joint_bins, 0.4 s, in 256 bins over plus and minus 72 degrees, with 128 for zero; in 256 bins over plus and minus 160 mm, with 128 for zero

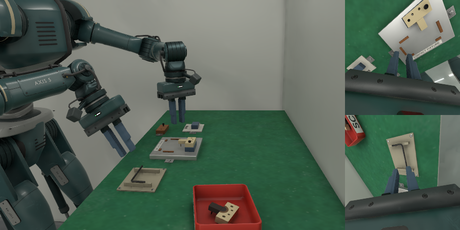R joints 32 57 -58 134 28 -83 -23, 392 -210 77, 50 0 -86, -86 0 -50, 18. L joints 70 21 -81 88 -110 92 16, 473 56 84, 1 1 -100, -77 -64 -2, 18. Torso joints 417. Base. Camera 654 -930 336, -19 95 -23, 98 19 -4

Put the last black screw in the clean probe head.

128 128 128 128 128 128 128 41 124 141 132 142 127 130 157 42 128 128 128 128
